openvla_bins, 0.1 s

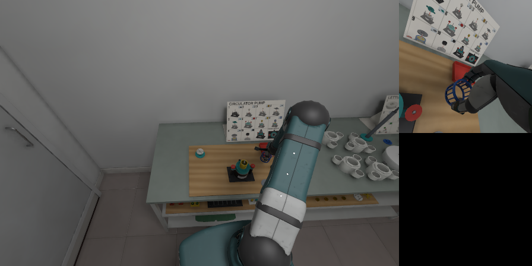R 402 134 1003, 0 69 72, 46 -64 61, 50, tips 15 12 124, 24 77 125, 6 77 125. Camera 1739, 0 -68 -73

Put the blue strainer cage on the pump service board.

128 137 138 128 129 130 95 128 128 128 128 128 128 128 128 128
